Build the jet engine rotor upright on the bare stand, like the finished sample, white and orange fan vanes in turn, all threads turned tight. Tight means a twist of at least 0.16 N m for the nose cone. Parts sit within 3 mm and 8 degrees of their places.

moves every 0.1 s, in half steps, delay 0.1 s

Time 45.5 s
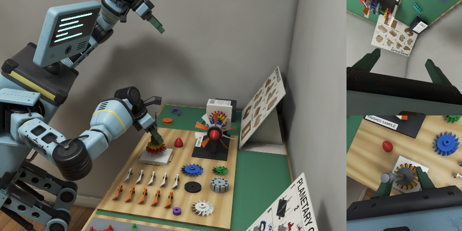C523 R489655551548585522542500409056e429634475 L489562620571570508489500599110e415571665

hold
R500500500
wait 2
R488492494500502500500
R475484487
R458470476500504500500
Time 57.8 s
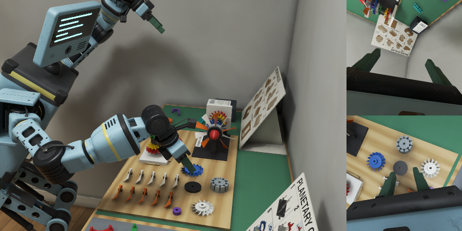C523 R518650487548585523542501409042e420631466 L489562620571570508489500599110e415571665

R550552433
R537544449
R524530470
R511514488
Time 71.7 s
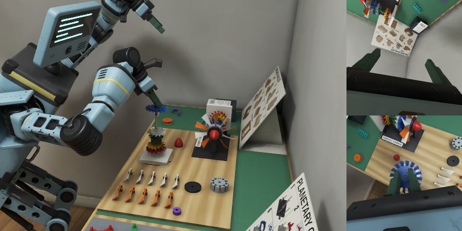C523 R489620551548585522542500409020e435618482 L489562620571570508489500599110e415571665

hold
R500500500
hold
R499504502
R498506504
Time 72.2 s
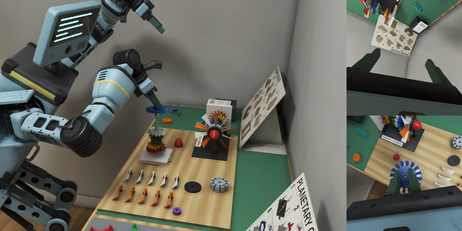C523 R489621551548585522542500409020e435618482 L489562620571570508489500599110e415571665

R499510502
R500512500
R500512500
R500510500
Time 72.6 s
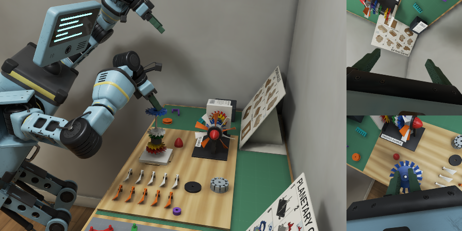C523 R489623551548585522542500409020e435619482 L489562620571570508489500599110e415571665

R500510500
R500512500
R500512500
R498512499
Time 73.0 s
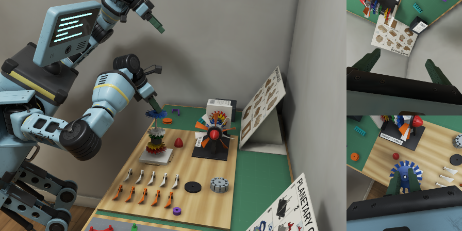C523 R489626551548585522542500409020e434621481 L489562620571570508489500599110e415571665

R498508499
hold
R500500500
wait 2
R500510500
R500524500
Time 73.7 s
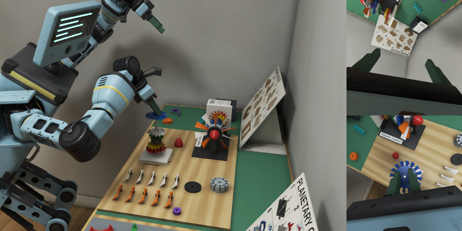C523 R489627551548585522542500409020e434622480 L489562620571570508489500599110e415571665

R500542500
R500558500
R500554500
R500536500500500500516
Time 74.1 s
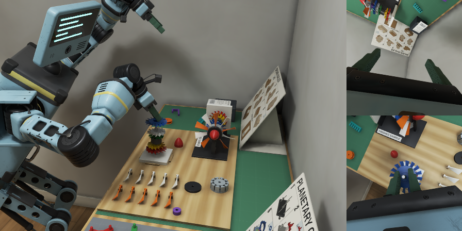C523 R489636551548585522542500409020e433626478 L489562620571570508489500599110e415571665

R500516500
R500506500
hold
hold
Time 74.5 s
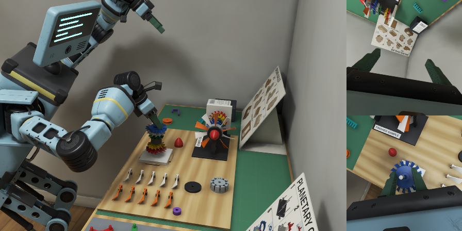C523 R489641551548585522542500409036e432628477 L489562620571570508489500599110e415571665

hold
R489494495500504500500
R475484487500508500500
R459472475500514500500
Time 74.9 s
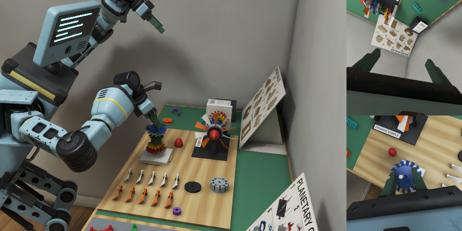C523 R488640551548585521541500409036e432628477 L489562620571570508489500599110e415571665

R451466464500520500508
R472476445500522500500
R501492428500524500500e463494463
R524508413499524502500e457498460
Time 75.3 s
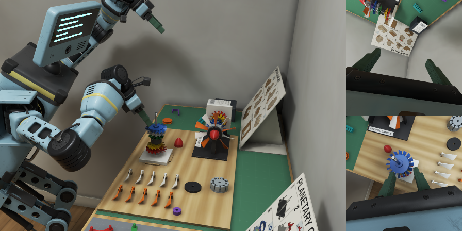C523 R480634543551584515528500404044e427625472 L489562621571570508489500599110e415571665

R536512404500526500500
R541514398500528500500
R539514397500526500500
R539514397500526500500
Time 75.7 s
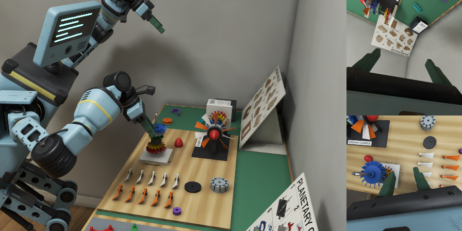C523 R488637520553585504507500400044e416626463 L489562620571570508489500599110e415571665

R540514395500528500500
R541518398500528500500
R540522399500528500500
R537530402498528499500
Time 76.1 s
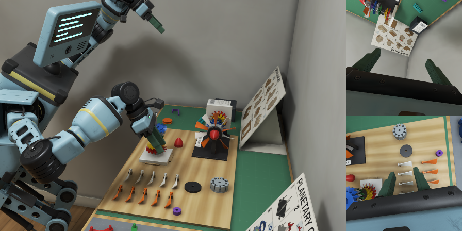C523 R495640500553585495489500401044e412627461 L489562620571570508489500599110e415571665

R536540404498528499500e486504493
R535550410500528500500e491506495 Le504502497
R532560415500528500500e493512496
R529568425500528500500e500516500
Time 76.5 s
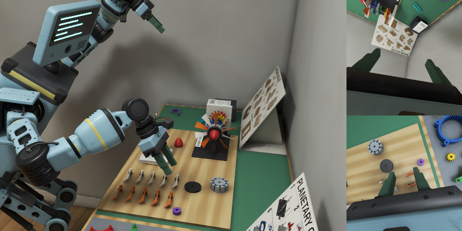C523 R503648480550585484469500405044e410629459 L489561620571570508489500599110e416571665

R525566434498526499500
R517552455498518499500
R510534471501510498500
R505516487501506498500
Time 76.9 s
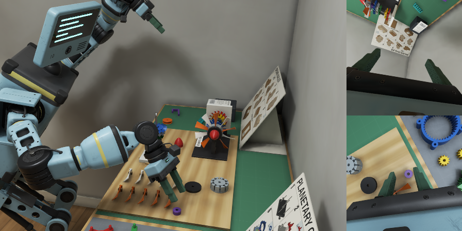C523 R508661466546585475453500412044e410632459 L489562620571570508489500599110e416572665

R502504496
hold
hold
R497512501499500502494
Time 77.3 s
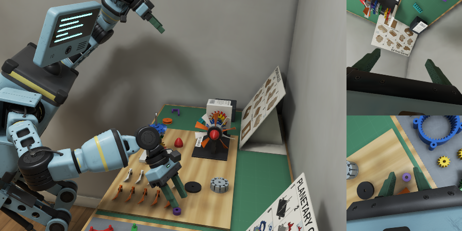C523 R509663464546585474450500413044e410632460 L489562620571570508489500599110e416572665

R497524501
R497532501
R499532502
R499530502
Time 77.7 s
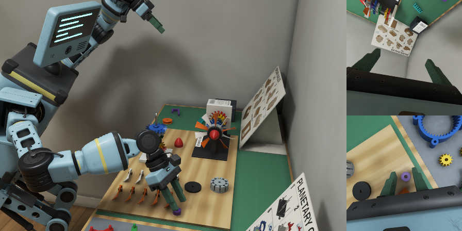C523 R508668464546585474450500413038e410634459 L489562620571570508489500599110e416572665

R500524500
R500514500
hold
R500500500
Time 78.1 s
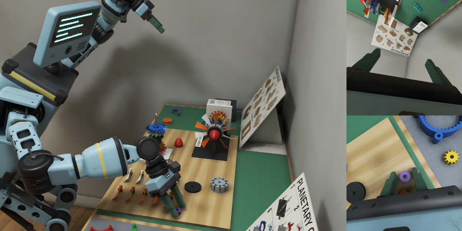C523 R508673464546585474451500413038e409635459 L489562620571570508489500599110e416572665

R500500500500500500462
hold
hold
hold
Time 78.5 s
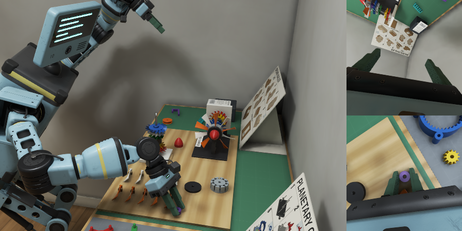C523 R508673464546585473451500413025e409635459 L489562620571570508489500599110e416572665

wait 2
R500486500500496500500
R499468502500492500500
R497440510500486500500
R496420521500480500500
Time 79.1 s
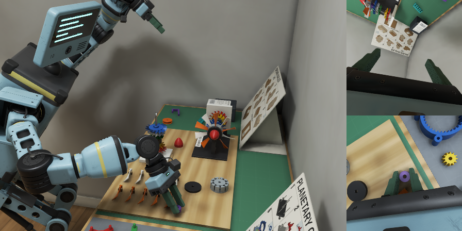C523 R508668465547585475454500411025e409633459 L489562620571570508489500599110e416572665

R495410536500476500500
R493410548500474500500
R489410557500474500500
R486416562500474500500e518472509
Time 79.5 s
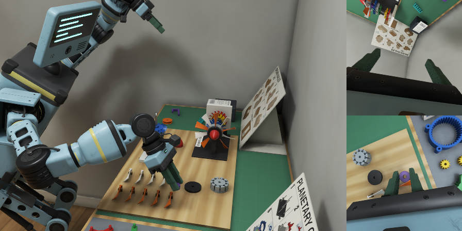C523 R507651472550585483468500405025e410630459 L489562620571570508489500599110e416572665

R485424573500474500500
R483434581500474500500
R480446591500472500500
R478458596500472500500
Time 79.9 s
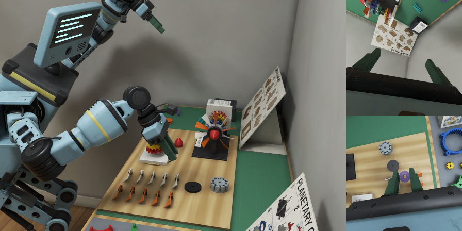C523 R503633489553585494490500401025e415625463 L489562620571570508489500599110e416572664

R477468598500474500500
R478476601502476501500
R477480603502476501500
R476480604500474500500
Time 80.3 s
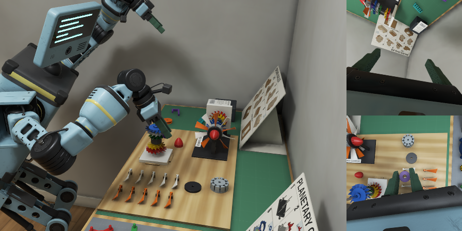C523 R499627508553585503507500400025e420623466 L489562620571570508489500599110e416572664

R476480604500474500500
R476480604502474501500e535482536
R477480603502476501500
R476482600500476500500
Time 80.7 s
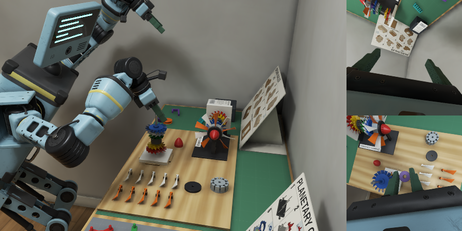C523 R494623530551585513525500403025e428621473 L489562620571570508489500599110e416572665

R479490586500478500500
R485496564500484500500
R492510537500492500500
R496522516502496501500
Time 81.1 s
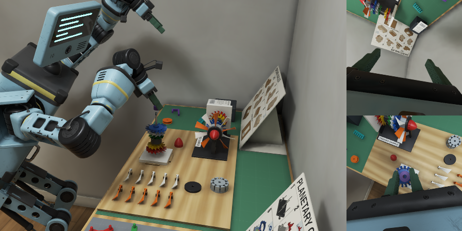C523 R490620549549585521540500408025e434619481 L489562621571570508489500599110e416572665

R498518504
hold
hold
hold
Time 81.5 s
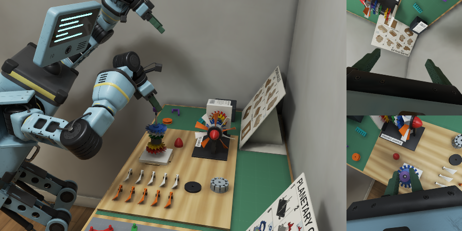C523 R489623551548585522541500409025e435620482 L489562620571570508489500599110e416572665

R500502500
R500506500
R499508502
R499510502
R500512500
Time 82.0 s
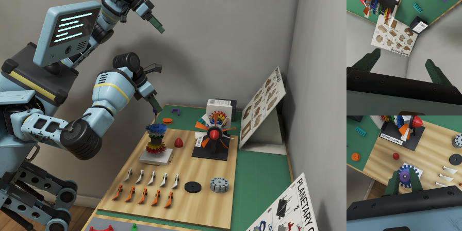C523 R489625551548585522541500409025e435621481 L489562620571570508489500599110e416572665

R500512500
R500512500
R500512500
R500512500
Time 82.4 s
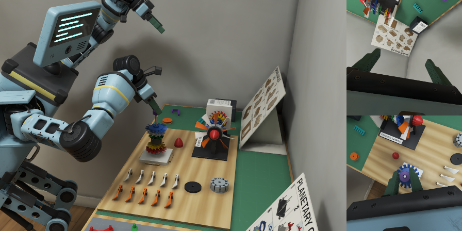C523 R489627551548585522541500409025e434622480 L489562620571570508489500599110e416572665

R500510500
R500510500
hold
hold
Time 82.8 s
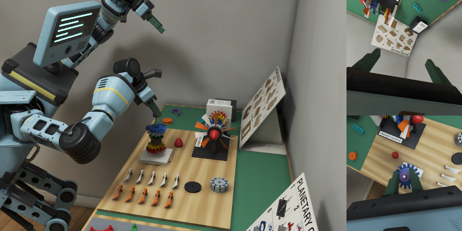C523 R489629551548585522541500409025e434623480 L489562620571570508489500599110e416572665

hold
R500510500
R500524500
R500536500
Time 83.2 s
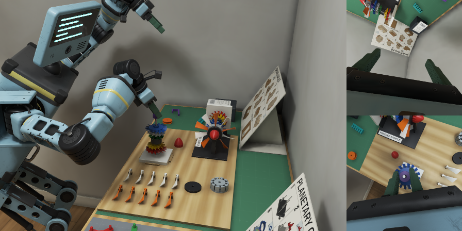C523 R489631551548585522541500409025e434624480 L489562621571570508489500599110e416572665

R500540500
R500532500
R500520500498500499515
R500510500
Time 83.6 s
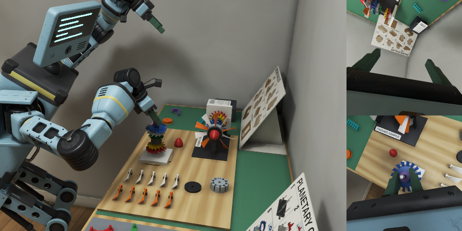C523 R489638551548585522541500409025e432628478 L489562620571570508489500599110e416572665

R500504500500500500500
hold
R500500500
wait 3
R489492495
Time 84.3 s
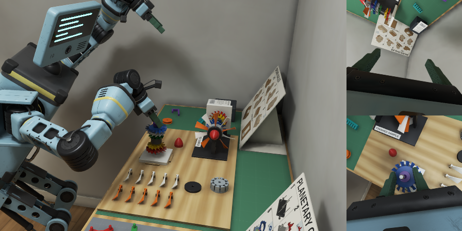C523 R489639551548585522541500409040e432628478 L489562620571570508489500599110e416572665

R475484487500502500500
R461472480500504500500
R457466478500506500540
R482472486500506500540e491478491
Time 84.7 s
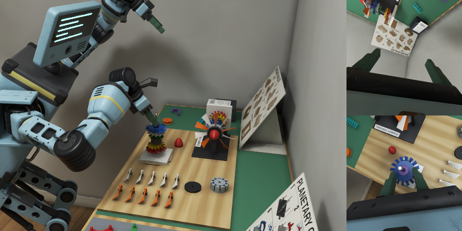C523 R484636549549585521540500408040e430627476 L489562620571570508489500599110e416572665

R518484496500506500540e504486505
R558494505500506500529
R585500510500508500500
R598504501500508500500
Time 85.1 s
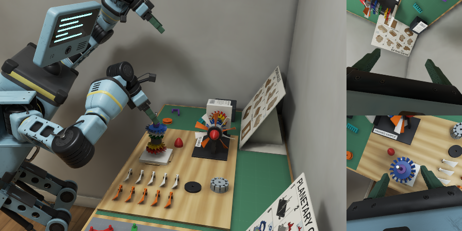C523 R487632547550585519536500407083e431624477 L489562620571570508489500599110e416572665

R602508485500508500500
R601514469500510500500
R598518458501510498500
R594520447501508498500
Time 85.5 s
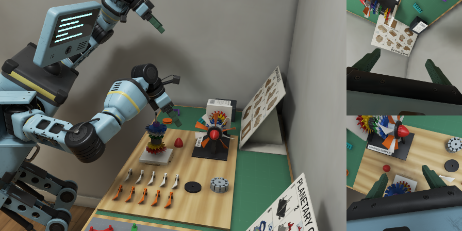C523 R508633545550585516530500405084e437624485 L489562620571570508489500599110e416572665

R591520441499508497500
R585526436498510499500
R578532435498510499500
R570540428501508498500
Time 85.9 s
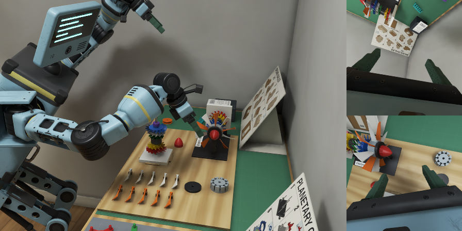C523 R527638533551585512524500403084e440625489 L489562620571570508489500599110e416572665

R562548424501508498500
R549556417499510497500
R540560417498510499500
R529562418500510500500
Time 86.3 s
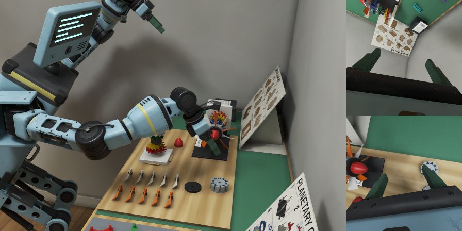C523 R540647517552585509518500402084e442627492 L489562620571570508489500599110e416572665

R520562427500508500500
R511548443498506499500
R508530463
R505514482
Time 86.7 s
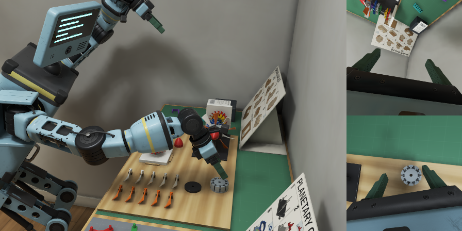C523 R544660501552585506512500401084e441631491 L489562620571570508489500599110e416572665

hold
hold
hold
R497512501501502498490
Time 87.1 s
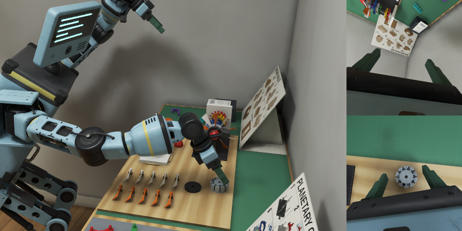C523 R545661499552585506512499401084e441631491 L489562620571570508489500599110e416572665

R497524501
R498532499502500501500
R500532500
R500530500
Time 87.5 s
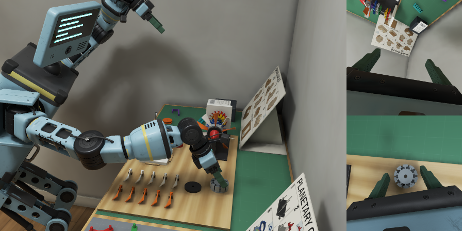C523 R545666499553585506511500401074e440634490 L489562620571570508489500599110e416572665

R500526500
R500514500
hold
hold
